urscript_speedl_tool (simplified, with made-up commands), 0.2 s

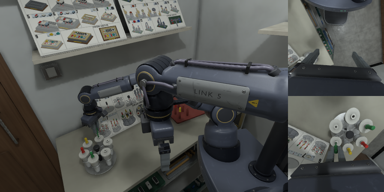R -307 554 611, -7 100 4, -39 1 -92, 11. L 16 351 296, 0 100 0, 11 0 -99, 110. Base. Camera 727, -4 51 86, 100 9 0

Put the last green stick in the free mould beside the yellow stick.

right: speedl(in_tool([0.006, 0.000, 0.100, 0.00, 0.00, 0.00]), a=5)
right: rq_move(255)
left: speedl(in_tool([0.000, 0.000, 0.000, 0.00, 0.00, 0.00]), a=5)
left: rq_move(0)
set_base([0.000, 0.000, 0.00])
